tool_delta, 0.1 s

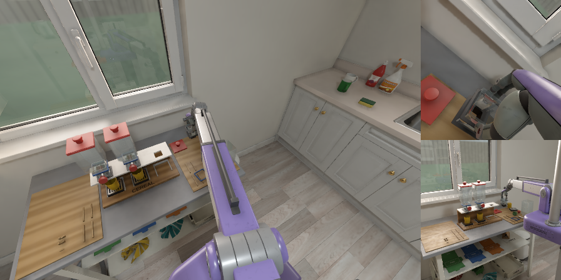R -123 721 844, 0 100 0, -49 0 87, 52, tips 16 12 122, 24 80 123, 6 80 123, -8 29 65, -17 31 57. Base. Camera 874, 0 71 71, 100 0 0

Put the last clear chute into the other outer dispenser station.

R498498498500500500485t501523495i499486499m499487497r500500499l501500501 B480480499
